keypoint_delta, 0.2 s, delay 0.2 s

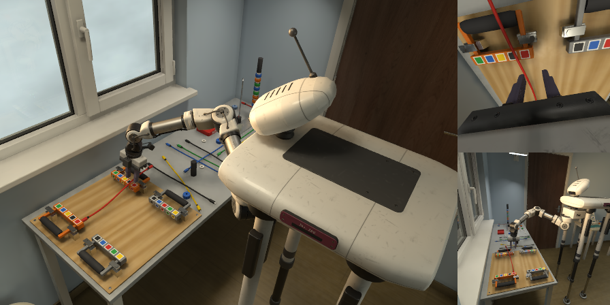R -341 1022 1157, -13 99 -6, 84 8 -54, 34. Base. Camera 1155, 4 60 80, 100 -7 0

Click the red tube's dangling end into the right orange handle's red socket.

R581525594494499485497498489 B500500500
